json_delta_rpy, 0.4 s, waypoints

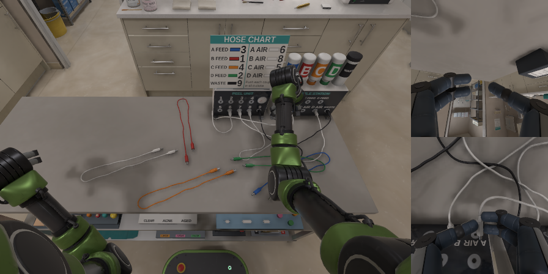R 674 -331 917, 8 1 -100, -11 99 0, 4, tips 0 -10 126, 12 11 130, -12 12 130. L 411 581 1011, 61 32 -72, -41 91 6, 27, tips 0 23 130, 12 -21 131, -12 -21 131. Base. Head 0 54. Camera 106 0 1566, 58 0 -82, 0 -100 0

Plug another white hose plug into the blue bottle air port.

{"right": {"position": {"x": 17.2, "y": -9.4, "z": -33.5}, "rotation": {"roll": 0.0, "pitch": -0.2, "yaw": -1.0}, "grip": 0.00, "thumb": {"thumb_x": 0.0, "thumb_y": 15.3, "thumb_z": -10.7}, "index": {"index_x": 0.0, "index_y": -13.2, "index_z": -7.5}, "middle": {"middle_x": 0.0, "middle_y": -14.6, "middle_z": -8.4}}, "left": {"position": {"x": 0.1, "y": 0.1, "z": -0.2}, "thumb": {"thumb_x": 0.0, "thumb_y": 0.5, "thumb_z": -0.1}, "index": {"index_x": 0.0, "index_y": 0.3, "index_z": -0.1}, "middle": {"middle_x": 0.0, "middle_y": -0.3, "middle_z": 0.1}}, "base": {"forward": 0.0, "left": 0.1, "turn_left": 0.0}, "head": {"pan": 0.2, "tilt": 0.0}}
